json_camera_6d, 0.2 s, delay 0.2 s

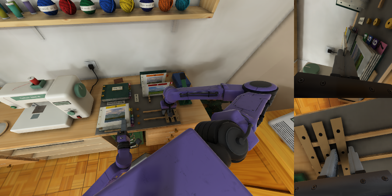R 136 102 709, 0 59 80, -99 10 -7, 27. L -143 150 614, -13 -80 58, 9 58 81, 4. Base. Head -31 54. Camera 1424, 0 -59 -81
{"right": {"position": [0.136, 0.102, 0.709], "rotation": [0.128, 0.798, -0.589, -0.992, 0.105, -0.073], "gripper": 0.027}, "left": {"position": [-0.143, 0.150, 0.614], "rotation": [0.988, -0.155, 0.002, 0.089, 0.578, 0.811], "gripper": 0.004}, "base": [0.000, 0.000, 0.000], "head": [-0.546, 0.939]}

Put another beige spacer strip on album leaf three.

{"right": {"position": [0.136, 0.104, 0.711], "rotation": [0.127, 0.799, -0.588, -0.992, 0.103, -0.074], "gripper": 0.012}, "left": {"position": [-0.142, 0.150, 0.614], "rotation": [0.988, -0.154, 0.003, 0.088, 0.577, 0.812], "gripper": 0.000}, "base": [0.000, 0.000, 0.000], "head": [-0.545, 0.939]}
